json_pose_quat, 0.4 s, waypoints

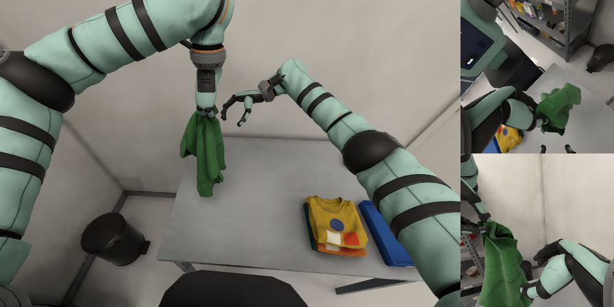R 531 37 358, -65 41 -64, 53 85 0, 46, tips 13 10 104, 18 69 105, 4 69 105. L 458 88 437, 56 3 -83, 83 4 56, 0, tips 16 -34 105, 16 -47 105, 3 -37 104. Base. Camera 97 7 671, 68 6 -73, 8 -100 0
{"right": {"position": [0.531, 0.037, 0.358], "rotation": [0.406, -0.251, -0.871, -0.117], "gripper": 0.046, "thumb": [0.013, 0.010, 0.104], "index": [0.018, 0.069, 0.105], "middle": [0.004, 0.069, 0.105]}, "left": {"position": [0.458, 0.088, 0.437], "rotation": [0.200, 0.661, 0.691, 0.212], "gripper": 0.000, "thumb": [0.016, -0.034, 0.105], "index": [0.016, -0.047, 0.105], "middle": [0.003, -0.037, 0.104]}, "base": [0.000, 0.000, 0.000]}

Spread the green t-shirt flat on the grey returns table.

{"right": {"position": [0.523, 0.050, 0.350], "rotation": [0.386, -0.214, -0.892, -0.093], "gripper": 0.035, "thumb": [0.013, 0.019, 0.104], "index": [0.018, 0.063, 0.105], "middle": [0.004, 0.065, 0.105]}, "left": {"position": [0.459, 0.088, 0.437], "rotation": [0.200, 0.662, 0.691, 0.212], "thumb": [0.015, -0.052, 0.097], "index": [0.017, -0.036, 0.101], "middle": [0.004, -0.034, 0.102]}}
